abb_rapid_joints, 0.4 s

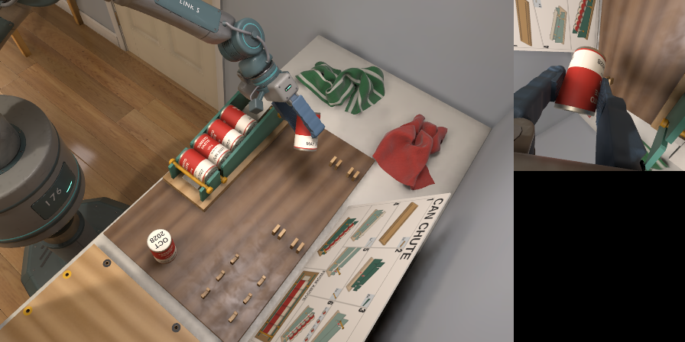R joints -30 41 85 -59 32 14, 743 277 176, 68 -13 -72, -62 43 -66, 54. Torso joints 199. Base. Camera 786 -282 885, -13 50 -86, 94 33 5
MoveAbsJ [-29.6,40.8,85.3,-59.1,31.6,14.4], vmax, fine, tool0;
g_MoveTo 53.7;
Set_torso [199.3];
Set_base [0.0,0.0,0.0];

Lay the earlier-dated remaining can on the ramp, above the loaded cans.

MoveAbsJ [-34.5,35.3,94.7,-64.2,33.3,-13.5], vmax, fine, tool0;
g_MoveTo 44.3;
Set_base [0.1,-0.1,0.0];
